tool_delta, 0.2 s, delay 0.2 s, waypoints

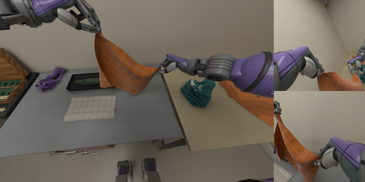R 97 306 331, -68 73 4, -23 -26 94, 0, tips 18 40 125, 25 50 126, 6 43 123, -10 43 56. L -129 125 335, 60 74 29, -53 64 -56, 0, tips 11 -42 124, 21 -45 124, 6 -51 127, -10 -43 55. Base. Head -5 55. Camera 1340, 0 82 58, 100 0 0

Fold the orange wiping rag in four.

R527523450488474493500t502531485i493484493m498491494r500500500 L487522491503486473501t507470487i498511495m499517490r500501501 B500500500
